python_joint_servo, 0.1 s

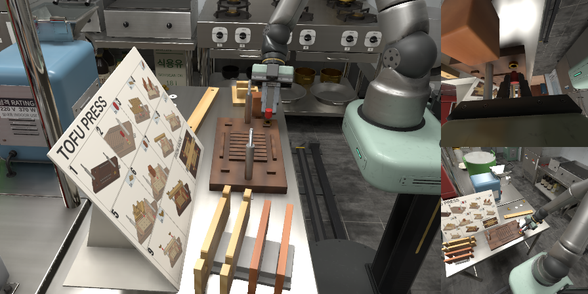R joints 63 32 35 136 35 43 -144, 354 -26 66, 7 70 -71, -99 10 0, 18. Torso joints 534. Camera 443 861 522, 4 -83 -55, -100 -5 1
arm.servo_j([1.099, 0.557, 0.615, 2.370, 0.610, 0.743, -2.516])
arm.gripper.move(0.018)
torso.move(0.534)

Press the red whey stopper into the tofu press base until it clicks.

arm.servo_j([1.098, 0.557, 0.614, 2.369, 0.608, 0.742, -2.514])
arm.gripper.move(0.001)
